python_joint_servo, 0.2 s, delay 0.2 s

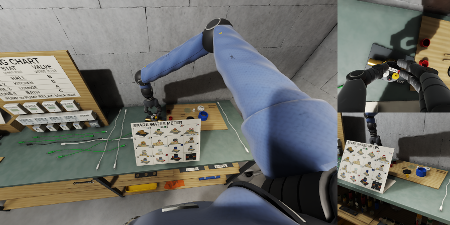R joints 100 17 -127 90 -61 1 -98, 828 -100 98, 10 -13 -99, -16 -98 11, 24, tips 0 -24 176, 15 18 176, -15 27 178. Torso joints 828. Base. Head -16 46. Camera 136 -25 824, 66 -19 -72, -28 -96 0
arm.servo_j([1.744, 0.289, -2.219, 1.578, -1.071, 0.026, -1.711])
arm.gripper.move(0.024)
arm.move_thumb(0.000, -0.024, 0.176)
arm.move_index(0.015, 0.018, 0.176)
arm.move_middle(-0.015, 0.027, 0.178)
torso.move(0.828)
base.move(0.000, 0.000, 0.000)
head.move(-0.279, 0.803)

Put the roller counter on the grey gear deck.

arm.servo_j([1.740, 0.287, -2.216, 1.574, -1.069, 0.028, -1.711])
arm.gripper.move(0.009)
arm.move_thumb(0.000, -0.018, 0.174)
arm.move_middle(-0.015, 0.016, 0.175)
head.move(-0.277, 0.803)
